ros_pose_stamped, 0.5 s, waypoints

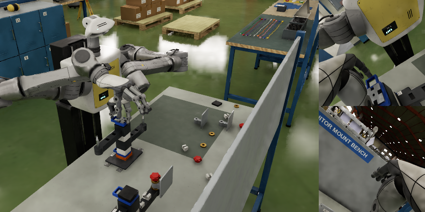R 586 -409 435, 45 -6 -89, 89 1 45, 104, tips 9 -10 133, 25 112 135, 6 113 135, -11 113 131. L 354 -197 218, 0 0 -100, 100 8 0, 49, tips 11 -6 134, 17 -93 136, 7 -49 67, -11 -46 60. Base. Camera 1092 -1092 940, -44 75 -50, 86 52 1
right_pose: {position: {x: 0.5857, y: -0.4087, z: 0.4348}, orientation: {x: 0.690, y: 0.686, z: 0.142, w: 0.183}}
right_gripper: {position: 0.1037}
right_thumb: {thumb_x: 0.0088, thumb_y: -0.0101, thumb_z: 0.1330}
right_index: {index_x: 0.0249, index_y: 0.1123, index_z: 0.1349}
right_middle: {middle_x: 0.0065, middle_y: 0.1127, middle_z: 0.1353}
right_ring: {ring_x: -0.0114, ring_y: 0.1132, ring_z: 0.1313}
left_pose: {position: {x: 0.3543, y: -0.1970, z: 0.2177}, orientation: {x: 0.677, y: 0.736, z: -0.002, w: 0.000}}
left_gripper: {position: 0.0486}
left_thumb: {thumb_x: 0.0113, thumb_y: -0.0062, thumb_z: 0.1341}
left_index: {index_x: 0.0170, index_y: -0.0931, index_z: 0.1355}
left_middle: {middle_x: 0.0068, middle_y: -0.0487, middle_z: 0.0675}
left_ring: {ring_x: -0.0107, ring_y: -0.0463, ring_z: 0.0601}
base: {forward: 0.0000, left: 0.0000, turn_left: 0.000}

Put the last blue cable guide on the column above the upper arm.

right_pose: {position: {x: 0.5856, y: -0.4088, z: 0.4350}, orientation: {x: 0.690, y: 0.686, z: 0.142, w: 0.182}}
right_thumb: {thumb_x: 0.0088, thumb_y: -0.0099, thumb_z: 0.1331}
right_index: {index_x: 0.0249, index_y: 0.1122, index_z: 0.1349}
right_middle: {middle_x: 0.0065, middle_y: 0.1127, middle_z: 0.1354}
right_ring: {ring_x: -0.0114, ring_y: 0.1131, ring_z: 0.1314}
left_pose: {position: {x: 0.3547, y: -0.1974, z: 0.2140}, orientation: {x: 0.677, y: 0.736, z: -0.002, w: 0.001}}
left_gripper: {position: 0.0530}
left_thumb: {thumb_x: 0.0105, thumb_y: -0.0024, thumb_z: 0.1340}
left_index: {index_x: 0.0170, index_y: -0.0965, index_z: 0.1359}
left_middle: {middle_x: 0.0068, middle_y: -0.0483, middle_z: 0.0672}
left_ring: {ring_x: -0.0106, ring_y: -0.0455, ring_z: 0.0607}
base: {forward: 0.0002, left: 0.0000, turn_left: 0.000}
